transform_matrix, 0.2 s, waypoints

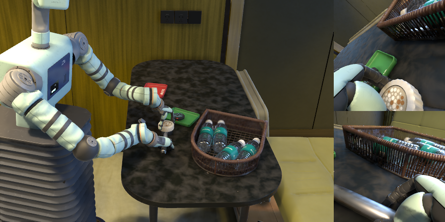R 492 148 17, -11 56 -82, 98 19 0, 19, tips 13 22 104, 17 54 105, 4 54 105. L 467 295 47, 0 0 -100, -50 -87 0, 73, tips 15 4 105, 19 -81 107, 3 -82 105. Base. Camera 837 -1365 1041, -19 86 -48, 97 23 3
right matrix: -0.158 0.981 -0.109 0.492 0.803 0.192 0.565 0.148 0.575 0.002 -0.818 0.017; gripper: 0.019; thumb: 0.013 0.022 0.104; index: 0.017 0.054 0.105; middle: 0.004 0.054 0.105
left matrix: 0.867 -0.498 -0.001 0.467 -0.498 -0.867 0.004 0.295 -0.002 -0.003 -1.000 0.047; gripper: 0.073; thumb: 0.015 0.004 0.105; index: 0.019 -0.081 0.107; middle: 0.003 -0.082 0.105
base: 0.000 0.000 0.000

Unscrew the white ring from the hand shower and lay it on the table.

right matrix: -0.156 0.982 -0.107 0.493 0.808 0.188 0.559 0.147 0.569 0.001 -0.822 0.017; gripper: 0.005; thumb: 0.013 0.044 0.097; index: 0.017 0.038 0.100; middle: 0.004 0.047 0.102
left matrix: 0.734 -0.679 -0.001 0.467 -0.679 -0.734 0.004 0.294 -0.003 -0.002 -1.000 0.066; gripper: 0.081; thumb: 0.013 0.010 0.103; index: 0.018 -0.089 0.105; middle: 0.003 -0.089 0.105
